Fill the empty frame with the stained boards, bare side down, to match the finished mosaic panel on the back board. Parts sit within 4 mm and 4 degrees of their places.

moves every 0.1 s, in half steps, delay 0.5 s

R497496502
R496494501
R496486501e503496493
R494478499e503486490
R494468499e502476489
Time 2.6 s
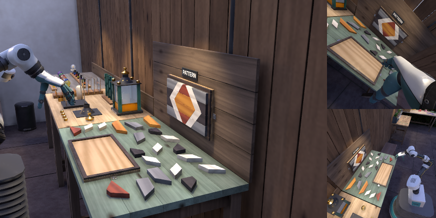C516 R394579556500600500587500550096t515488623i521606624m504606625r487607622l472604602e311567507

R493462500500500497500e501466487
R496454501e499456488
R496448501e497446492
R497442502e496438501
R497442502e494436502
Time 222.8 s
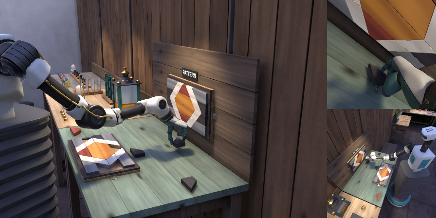C516 R514639613503600501591497542028t515516624i515574625m507544567r490541560l479540554e425594553

R412498435m500500499r500501499
R411498434500500503500
R411498434
R411498434
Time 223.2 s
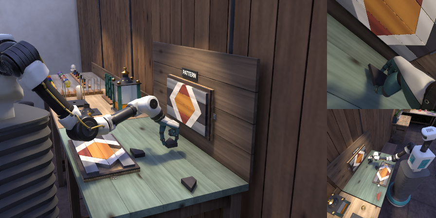C516 R501638603503600501591497541029t515516624i515574625m507545564r490542557l478541552e415605539

R412498435500502500500
R412498435
R412498435
R414498436
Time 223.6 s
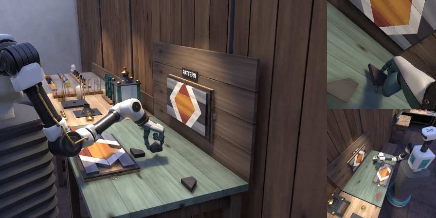C516 R484638590503600502591497541029t515516624i515574625m507545563r490542556l478542551e403611522

R419500442
R429500450498502501500
R446502463
R462502475
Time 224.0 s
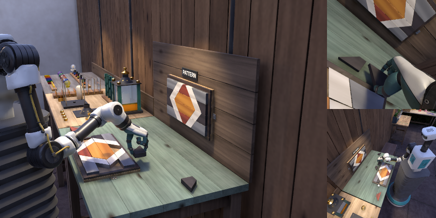C516 R466638577503600502591497540029t515516624i515574625m507545563r490542556l478542551e389613507

R482502488
hold
hold
hold
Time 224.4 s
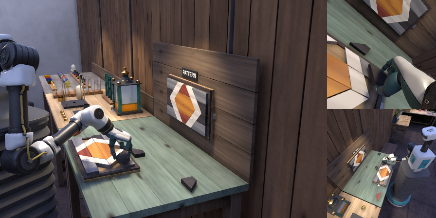C516 R451638565503600502592497540029t515516624i515574625m507545563r490542556l478542551e375610496

hold
hold
hold
R499498506
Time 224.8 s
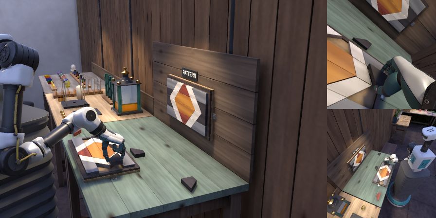C516 R448639563502600501592497540029t515516624i515574625m507545563r490542556l478542551e372609494

hold
hold
R500498503
hold
hold
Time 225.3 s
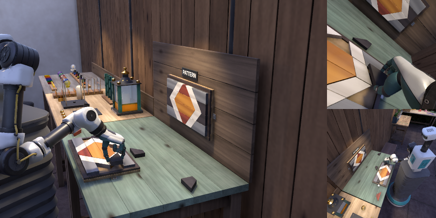C516 R448639563502600501592497540029t515516624i515574625m507545563r490542556l478542551e372610494

R502502499501498502500t501523495r500501500
R505506496
R505508496
R500508500
R498506501
R498506504
